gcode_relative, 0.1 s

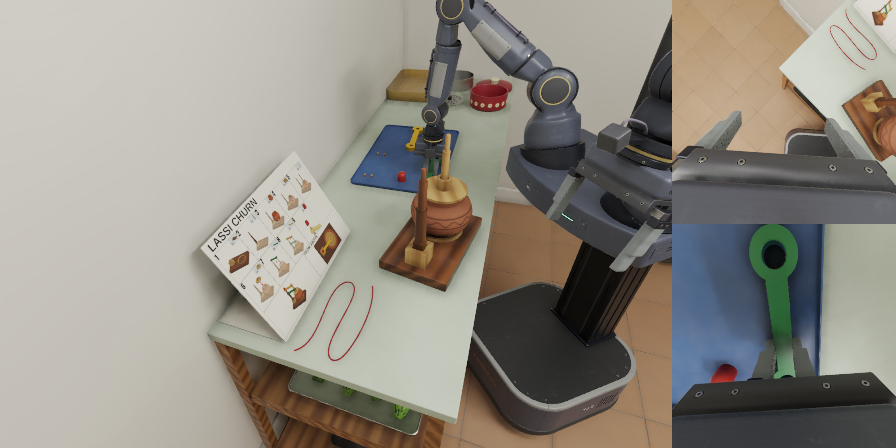R 265 -438 26, 0 0 -100, -77 64 0, 21. L 447 308 383, 34 0 -94, 0 -100 0, 110. Base. Camera 889 613 781, -19 -76 -63, -95 31 -9

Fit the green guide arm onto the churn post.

T1 G91 G1 X1.4 Y5.2 Z15.9 A0.0 B0.0 C2.1 S0.0
